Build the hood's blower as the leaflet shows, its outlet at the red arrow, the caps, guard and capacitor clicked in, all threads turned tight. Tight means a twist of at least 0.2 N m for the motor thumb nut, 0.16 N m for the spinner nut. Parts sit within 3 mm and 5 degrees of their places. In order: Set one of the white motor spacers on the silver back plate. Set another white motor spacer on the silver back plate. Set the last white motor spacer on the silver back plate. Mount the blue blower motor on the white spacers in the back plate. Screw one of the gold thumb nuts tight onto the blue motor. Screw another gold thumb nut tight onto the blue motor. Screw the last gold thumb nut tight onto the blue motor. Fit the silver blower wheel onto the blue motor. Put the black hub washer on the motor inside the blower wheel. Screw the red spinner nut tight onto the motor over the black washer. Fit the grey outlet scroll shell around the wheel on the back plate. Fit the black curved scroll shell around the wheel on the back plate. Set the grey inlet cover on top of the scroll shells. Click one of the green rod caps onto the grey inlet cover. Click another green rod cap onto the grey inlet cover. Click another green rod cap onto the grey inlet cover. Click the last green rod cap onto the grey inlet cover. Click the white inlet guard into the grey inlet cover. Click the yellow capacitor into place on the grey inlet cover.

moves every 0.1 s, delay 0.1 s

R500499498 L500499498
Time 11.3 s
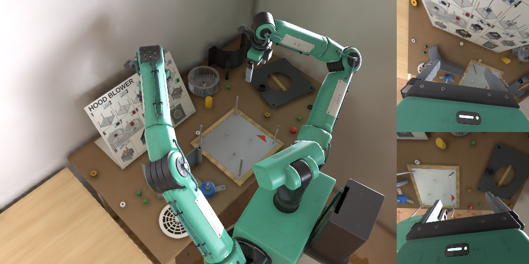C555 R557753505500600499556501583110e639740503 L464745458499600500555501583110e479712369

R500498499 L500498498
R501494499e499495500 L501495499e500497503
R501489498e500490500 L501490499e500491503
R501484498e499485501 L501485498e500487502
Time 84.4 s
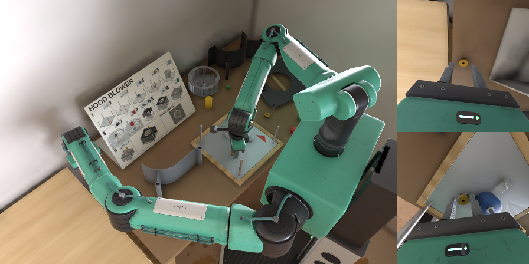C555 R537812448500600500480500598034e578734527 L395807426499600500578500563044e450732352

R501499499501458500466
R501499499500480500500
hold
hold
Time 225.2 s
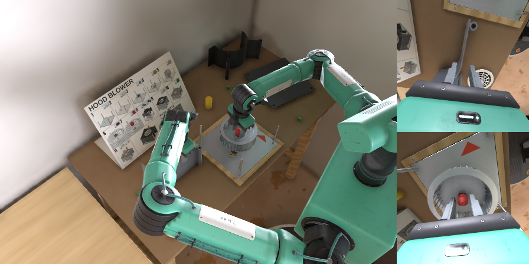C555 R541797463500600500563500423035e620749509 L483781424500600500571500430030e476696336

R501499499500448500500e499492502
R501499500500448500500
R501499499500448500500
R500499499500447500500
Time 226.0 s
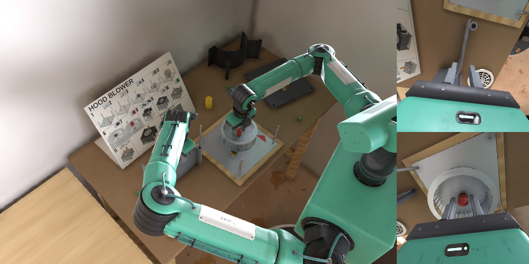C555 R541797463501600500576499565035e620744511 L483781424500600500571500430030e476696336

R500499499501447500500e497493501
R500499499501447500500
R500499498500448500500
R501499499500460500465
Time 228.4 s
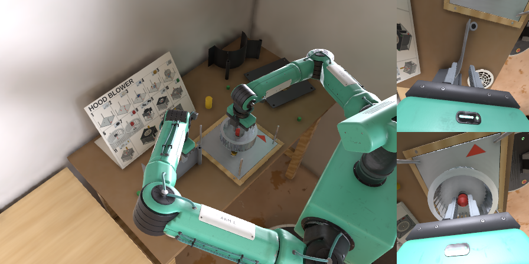C555 R541797463501600501559500419025e620749510 L483781424500600500571500430030e476696336

R500498499500553500500
R500498499500553500500
R500498499500553500500
R500498499500553500500
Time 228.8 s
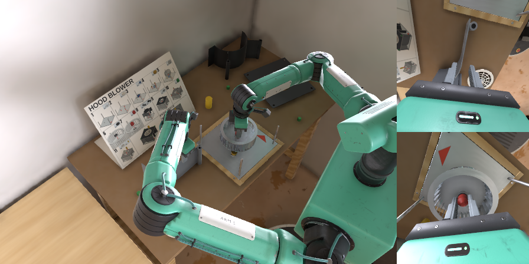C555 R541797463501600501483501401025e620752509 L483781424500600500571500430030e476696336

R500498499500553501500
R500498499500553500500
R500499499500553500500
R500499499500554500500e498506497
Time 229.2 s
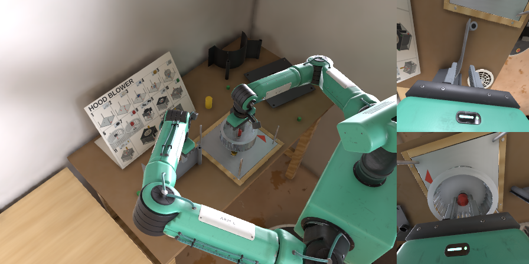C555 R541797463500600500418501442026e620756507 L483781424500600500571500430030e476696336

R500499498500554500500
R500499499500554500500
R500499499500555500500
R500499499500542500500
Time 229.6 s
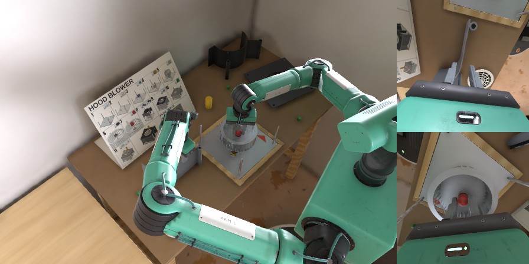C555 R541797463500600500404500528026e620760506 L483781424500600500571500430030e476696336

R500499499500521500500
hold
hold
R500499499500501500510
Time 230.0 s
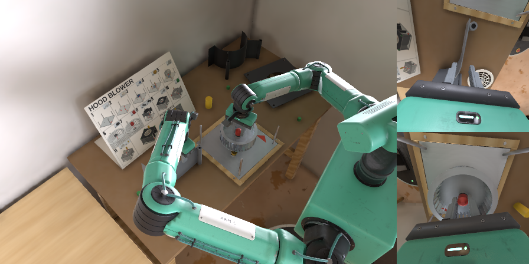C555 R541797463501600500415500553025e620761505 L483781424500600500571500430030e476696336

hold
hold
hold
hold
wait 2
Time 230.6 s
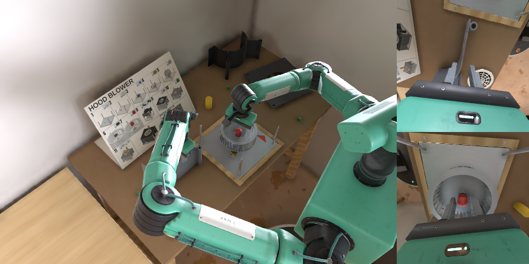C555 R541797463501600500416500554035e620761505 L483781424500600500571500430030e476696336

R501487499 L499511499
R501474500e495482506 L498523498
R501466504e496471510 L498528498500501501500
R501465511500501500500e500467511 L499527498
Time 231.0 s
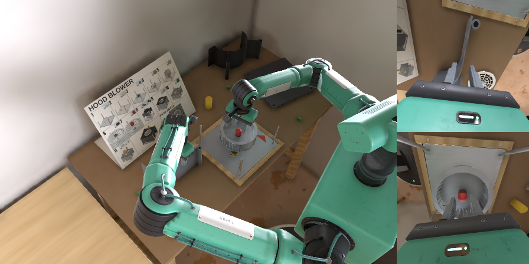C555 R541788464500600500416500554035e619754508 L482789424500600500571500429030e475701337

R503471528500503500500e512468512 L500522499
R504479544500504500500e521476510 L501517499500500500470
R505489552500505500500 L501509499
R505495554500505500500
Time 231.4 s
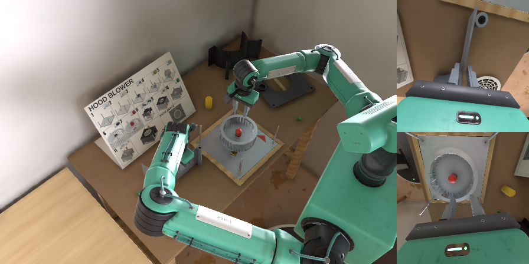C555 R542779478500600500418500558035e624745511 L482797424499600500571500429007e475704339

R505498554500505500500
R505499553501505500500
R505500554501506500500
R504499554501506500500
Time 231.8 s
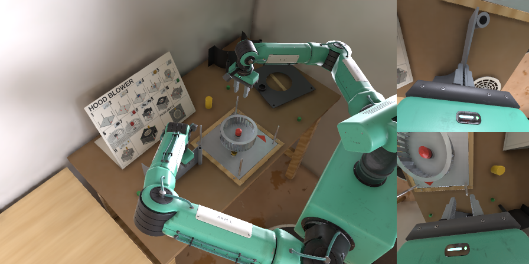C555 R545779502501600500423501564035e634742513 L482797424499600500571501429003e475705338

R504499554501505500500
R505499553501505500497
R505499553501505500497
R504499553501505501500
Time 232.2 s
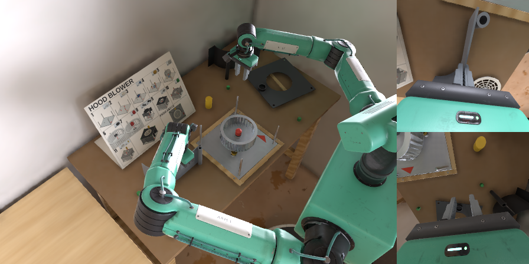C555 R548779529501600500429501571032e637740513 L482797424499600500571501429003e475705338

R504499554501505501500 L500500499
R504499553501505500500
R503499553501505500500
R503500553501505500497
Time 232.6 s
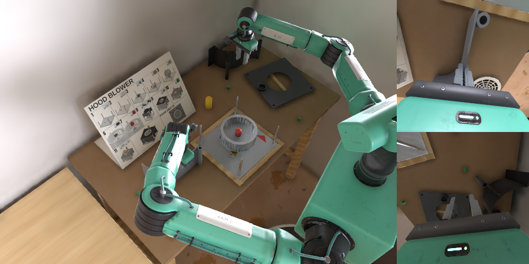C555 R550779550501600499434501575032e635738513 L482797424499600500571501429003e475705339

R504502553501505500497
R503504551501505500500
R502509540501504500500
R501512526502503500500
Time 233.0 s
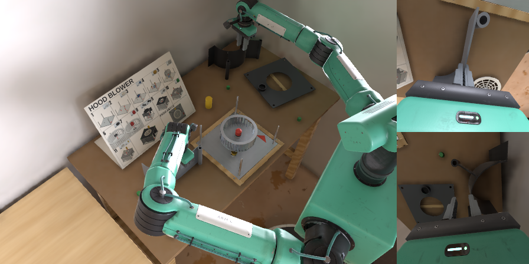C555 R552782575500600498441501580029e620735512 L482797424499600500571501429003e475705338

R501508512
hold
hold
hold
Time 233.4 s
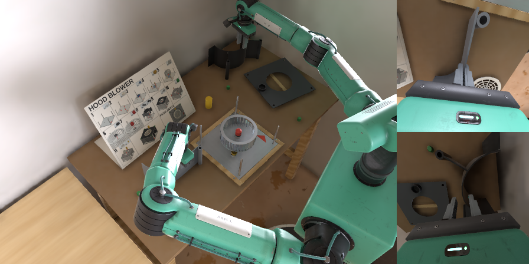C555 R553784579500600500442500581029e617735512 L482797424499600500571501429003e475705338

hold
hold
R500498498
R499498498
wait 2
